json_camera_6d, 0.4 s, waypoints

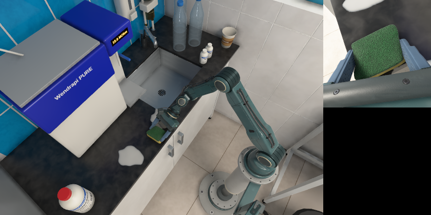R -23 133 1077, -56 76 33, -62 -65 44, 78. Camera 1905, -6 -52 -85
{"arm": {"position": [-0.023, 0.133, 1.077], "rotation": [-0.546, -0.041, -0.837, -0.621, -0.651, 0.437], "gripper": 0.078}}

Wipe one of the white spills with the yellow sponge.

{"arm": {"position": [-0.065, 0.183, 1.051], "rotation": [-0.547, -0.042, -0.836, -0.621, -0.650, 0.439], "gripper": 0.076}}
